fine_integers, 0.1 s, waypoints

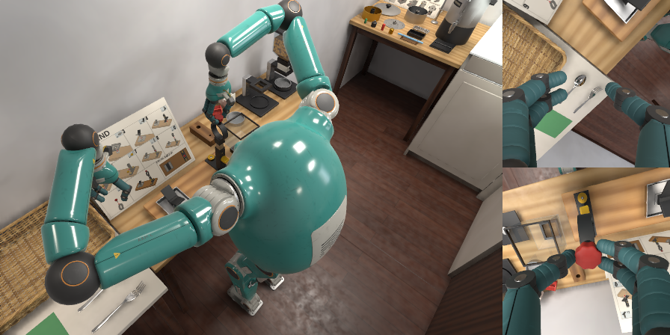R 310 -50 319, 0 2 -100, 16 99 2, 22, tips 0 -19 145, 12 20 146, -12 20 146. L 294 383 303, 1 0 -100, -79 -61 0, 44, tips 0 31 146, 12 -30 147, -12 -30 147. Base. Camera -299 487 1059, 40 -48 -79, -73 -68 4
31010,-5043,31867,2516,31304,335,2217,0,-1917,14523,1151,1976,14596,-1152,2045,14636,29448,38329,30337,28168,-13901,114,4408,0,3105,14563,1152,-3018,14651,-1151,-3007,14668,0,0,0

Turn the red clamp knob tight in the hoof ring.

30873,-5049,31867,10280,29691,402,747,0,-366,13968,1152,1019,14310,-1152,827,14283,29458,38337,30335,28197,-13918,3,4391,0,3102,14569,1152,-3041,14650,-1152,-3001,14702,-1,-58,1
